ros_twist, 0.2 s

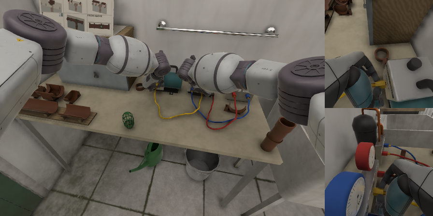R 973 -12 46, 50 13 -86, -3 -98 -17, 4, tips 22 40 133, 27 74 134, 9 56 78. L 950 259 45, 52 -26 -82, 18 -90 40, 4, tips 21 -40 133, 27 -73 133, 9 -56 79. Base. Head 16 43. Camera 218 22 594, 70 20 -68, 27 -96 0

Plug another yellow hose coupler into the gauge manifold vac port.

right_twist: {linear: {x: 0.009, y: 0.003, z: 0.001}, angular: {x: 0.00, y: 0.00, z: 0.00}}
right_gripper: {position: 0.000}
right_thumb: {thumb_x: 0.000, thumb_y: 0.000, thumb_z: 0.000}
right_index: {index_x: 0.000, index_y: 0.000, index_z: 0.000}
right_middle: {middle_x: 0.000, middle_y: 0.000, middle_z: 0.000}
left_twist: {linear: {x: 0.027, y: -0.004, z: -0.001}, angular: {x: 0.00, y: 0.00, z: 0.00}}
left_gripper: {position: 0.000}
left_thumb: {thumb_x: -0.005, thumb_y: -0.002, thumb_z: -0.006}
left_index: {index_x: -0.002, index_y: -0.002, index_z: 0.010}
left_middle: {middle_x: 0.000, middle_y: 0.000, middle_z: 0.000}
cmd_vel: {linear: {x: 0.000, y: 0.000}, angular: {z: 0.00}}
head: {pan: 0.00, tilt: 0.00}
